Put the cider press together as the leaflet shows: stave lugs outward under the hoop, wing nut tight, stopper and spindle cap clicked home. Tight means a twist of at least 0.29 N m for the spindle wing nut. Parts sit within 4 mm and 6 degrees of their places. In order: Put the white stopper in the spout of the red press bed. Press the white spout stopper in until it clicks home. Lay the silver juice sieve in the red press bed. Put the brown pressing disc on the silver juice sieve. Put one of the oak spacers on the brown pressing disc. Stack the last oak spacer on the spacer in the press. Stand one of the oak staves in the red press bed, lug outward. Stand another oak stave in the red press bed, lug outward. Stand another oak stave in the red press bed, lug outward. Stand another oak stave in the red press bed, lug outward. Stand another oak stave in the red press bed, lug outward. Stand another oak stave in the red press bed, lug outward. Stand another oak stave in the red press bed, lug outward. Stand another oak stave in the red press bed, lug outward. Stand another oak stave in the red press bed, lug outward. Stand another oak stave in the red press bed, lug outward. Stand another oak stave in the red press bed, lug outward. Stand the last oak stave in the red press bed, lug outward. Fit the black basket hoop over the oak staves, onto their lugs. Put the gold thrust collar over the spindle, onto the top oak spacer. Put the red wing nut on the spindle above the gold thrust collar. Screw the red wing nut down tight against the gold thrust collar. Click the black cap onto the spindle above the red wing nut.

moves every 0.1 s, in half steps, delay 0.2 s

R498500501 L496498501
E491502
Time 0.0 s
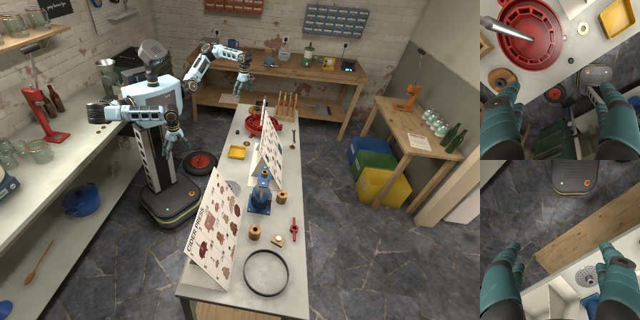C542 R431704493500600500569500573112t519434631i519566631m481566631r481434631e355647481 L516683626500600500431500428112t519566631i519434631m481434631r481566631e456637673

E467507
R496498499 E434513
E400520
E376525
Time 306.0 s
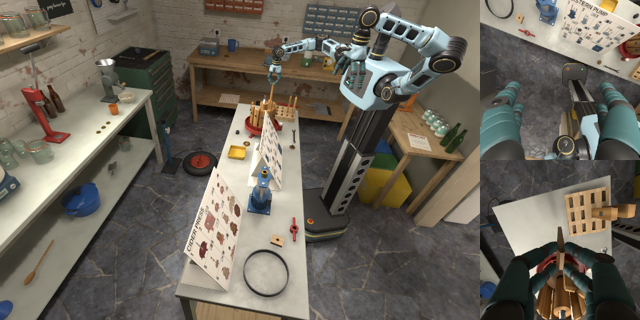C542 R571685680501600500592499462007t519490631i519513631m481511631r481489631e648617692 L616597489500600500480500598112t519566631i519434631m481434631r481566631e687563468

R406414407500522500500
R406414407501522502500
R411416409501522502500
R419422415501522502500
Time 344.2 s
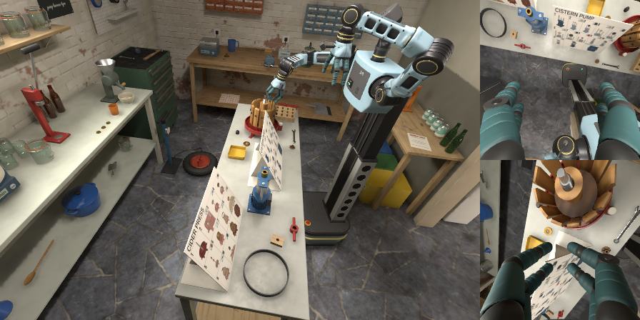C542 R562680600475597495594526521021t519482631i519518631m481519631r481481631e623634663 L603597494500600500497500600112t519566631i519434631m481434631r481566631e669563461

L512510429506474508500e534526465
L518522404509466509500e547540455
L523536391511460508500e553554445
L527556387514456506500e553574436
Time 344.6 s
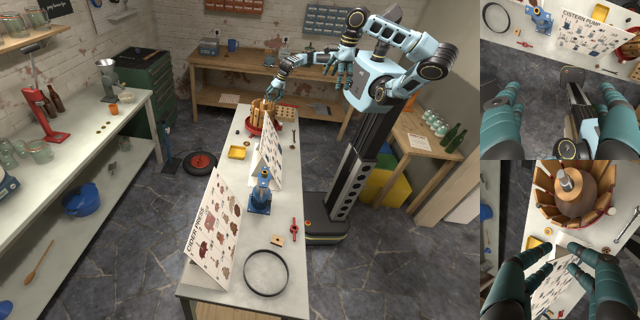C542 R562680600475597494594526521021t519482631i519518631m481519631r481481631e623634663 L604598485497600503485497599112t519566631i519434631m481434631r481566631e673566457

L524578395518454505500e549592432
L519602415521458503500
L508624447522466500500e518626438
L491640491523476498500e491638444
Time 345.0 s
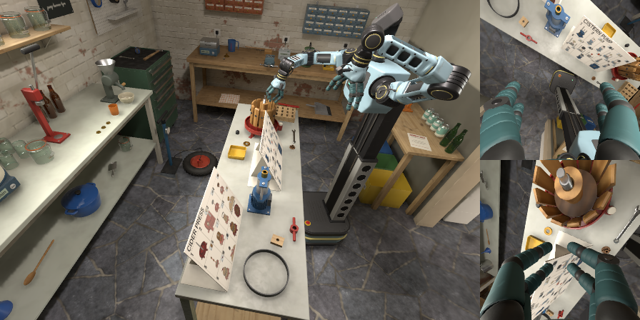C542 R562679600475597495594526521021t519482631i519518631m481519631r481481631e623634663 L608609466491599512460485590112t519566631i519434631m481434631r481566631e682579446

L476648536521480488500e451644455
L465648579516480479500e414640469
Re499502498 L460640611510476471500e386642489
L450628620503458470500e372636511
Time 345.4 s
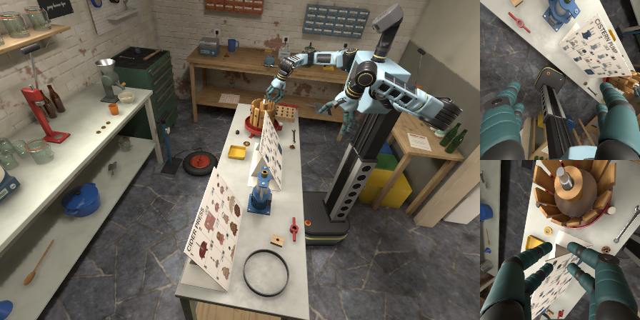C542 R562679600475597495594526521021t519482631i519518631m481519631r481481631e623634663 L606633465491596525445475580112t519566631i519434631m481434631r481566631e683602435

L434612615494436474500e369616533
L424598608485418478500e373588546
L422584609480412487500e380568559
L426570614478414495500e386550567
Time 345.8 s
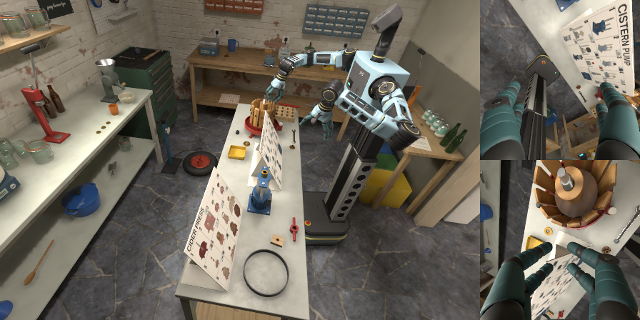C542 R561680600475597495594526521021t519482631i519518631m481519631r481481631e623634663 L595656484502597525421486559112t519566631i519434631m481434631r481566631e661626436

L435554617477420502500e392536575
L443542617478428511500e403524579
L452530610479436517500e413512578
L462520601482444522500e427504574
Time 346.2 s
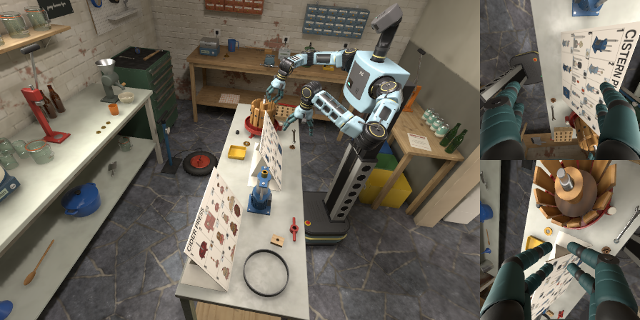C542 R562680600475597495594526521021t519482631i519518631m481519631r481481631e623634663 L582669504497599511401495514112t519566631i519434631m481434631r481566631e641636447

L469510586486452522500e439498567
L477504571491460522500e452494557
L482502555494470521500e465494546
L490500538497480517500e477496531
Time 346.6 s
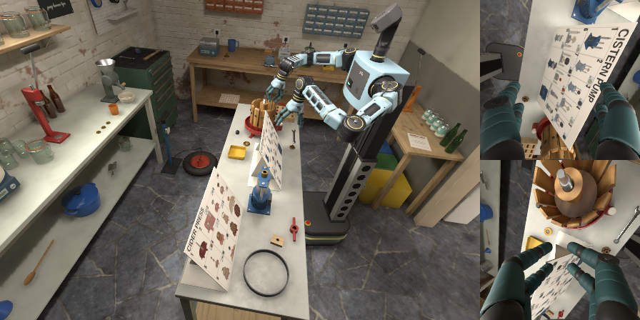C542 R562680600475597495594526521021t519482631i519518631m481519631r481481631e623634663 L574673522484599497403484482112t519566631i519434631m481434631r481566631e626638461

L495498522498488510500
hold
hold
hold
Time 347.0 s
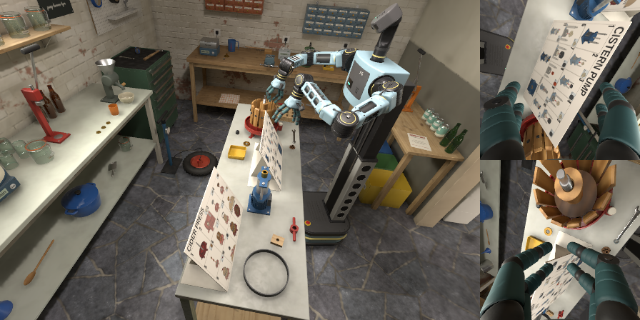C542 R562680600475597495594526521021t519482631i519518631m481519631r481481631e623634663 L572673529476597492408475470112t519566631i519434631m481434631r481566631e621637467

B500501500
B501506501
B504515502
B506525503
B508534504
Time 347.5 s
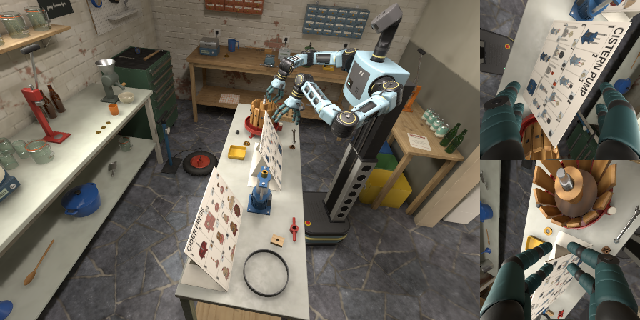C542 R562680599475597494594526521021t519482631i519518631m481519631r481481631e622634660 L572672528476597492408474470112t519566631i519434631m481434631r481566631e621637464

L500502487 B509542505
B511549506
B512555507
B513559508
